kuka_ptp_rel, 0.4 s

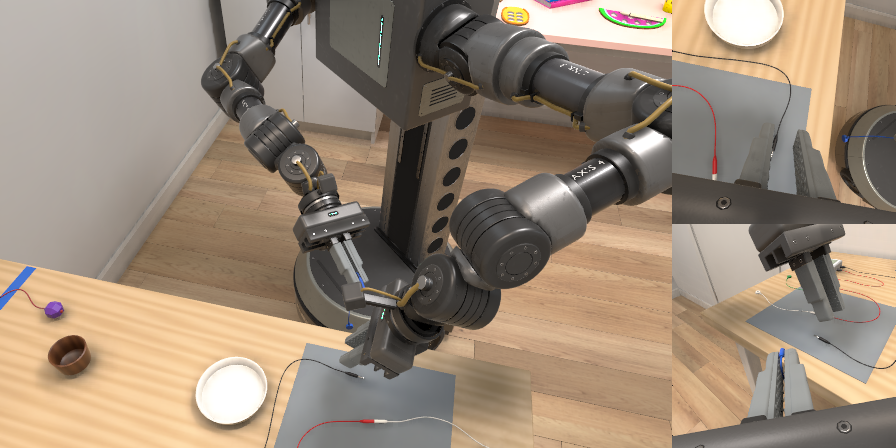R joints 65 -22 -84 72 -22 -17 -123, 401 414 73, 8 94 -34, 99 -2 16, 4. L joints -21 105 7 104 -42 24 -108, 472 511 66, 35 -39 -85, -73 -68 2, 20. Torso joints 586. Camera 690 799 682, -38 -59 -71, -85 53 2

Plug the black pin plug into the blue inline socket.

R: PTP_REL {A1 -0.01, A2 0.09, A3 0.00, A4 0.20, A5 0.02, A6 -0.09, A7 0.01}
R: GRIP(0.0)
L: PTP_REL {A1 -6.84, A2 0.11, A3 0.97, A4 -1.04, A5 5.04, A6 -1.07, A7 -2.31}
